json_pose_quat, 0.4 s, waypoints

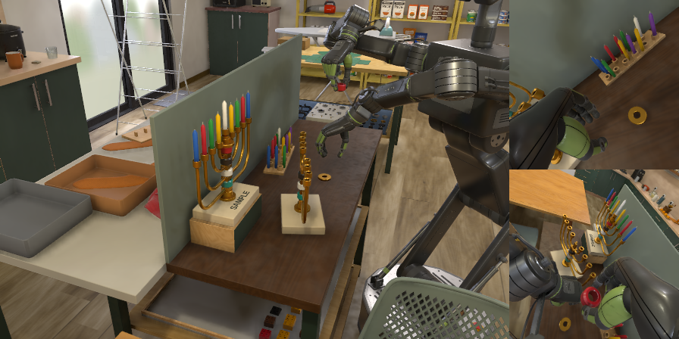R 418 -156 1166, -5 15 -99, 97 26 -1, 16, tips 15 25 124, 16 67 125, 7 45 63, -10 43 56, -22 42 51. L 445 -127 951, 1 1 -100, -73 68 -1, 33, tips 15 -23 125, 21 -71 125, 4 -70 125, -12 -71 121, -28 -73 110. Base. Camera 1203 969 1542, -36 -82 -45, -92 40 0
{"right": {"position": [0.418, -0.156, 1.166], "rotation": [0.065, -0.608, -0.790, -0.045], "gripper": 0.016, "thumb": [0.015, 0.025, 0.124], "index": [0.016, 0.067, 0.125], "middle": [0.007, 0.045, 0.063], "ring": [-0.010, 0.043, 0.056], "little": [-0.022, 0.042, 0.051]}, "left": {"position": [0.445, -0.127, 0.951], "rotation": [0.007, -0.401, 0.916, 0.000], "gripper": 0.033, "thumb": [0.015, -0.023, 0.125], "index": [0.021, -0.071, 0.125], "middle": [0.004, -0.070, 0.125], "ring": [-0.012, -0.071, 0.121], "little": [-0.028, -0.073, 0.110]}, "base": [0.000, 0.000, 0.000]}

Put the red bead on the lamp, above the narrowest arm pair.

{"right": {"position": [0.517, -0.104, 1.121], "gripper": 0.001, "thumb": [0.017, 0.041, 0.120], "index": [0.018, 0.050, 0.120]}, "left": {"position": [0.426, -0.147, 0.870], "rotation": [0.003, -0.385, 0.923, -0.003], "thumb": [0.015, -0.022, 0.125], "middle": [0.004, -0.071, 0.125], "little": [-0.028, -0.073, 0.109]}}
